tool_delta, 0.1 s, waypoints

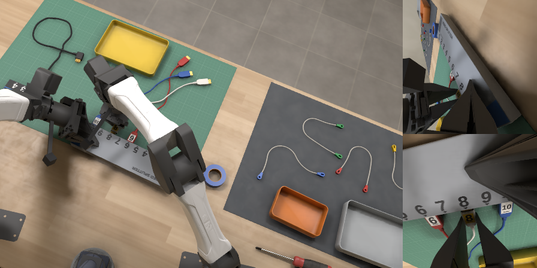R -88 1083 492, 9 97 22, -91 -1 41, 19. L -140 1070 430, 83 55 -7, -55 84 3, 0. Camera 1101, 12 91 40, 99 -14 0

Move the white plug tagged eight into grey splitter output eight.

R507501498502504501496 L500500499500500500500
